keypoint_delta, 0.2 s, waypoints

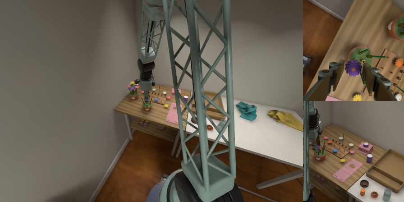R -41 558 701, -2 97 22, 2 -22 97, 51. Base. Head -28 40. Camera 740, 0 64 77, 100 0 0

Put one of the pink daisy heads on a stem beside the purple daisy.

R500500500500501495500499505 B500500500
